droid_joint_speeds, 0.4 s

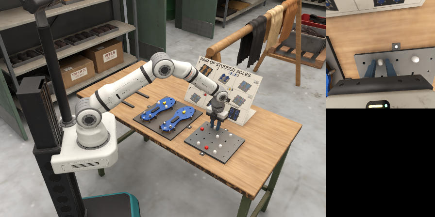R joints -6 56 74 0 50 -34, 719 67 13, 1 0 -100, 64 -77 0, 27. Torso joints 552. Base. Camera 228 -1059 1022, 14 79 -59, 99 -17 0

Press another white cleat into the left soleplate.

[0.00, 0.01, -0.01, 0.00, 0.00, 0.00, 0.98, 0.000, 0.000, 0.000, 0.000]
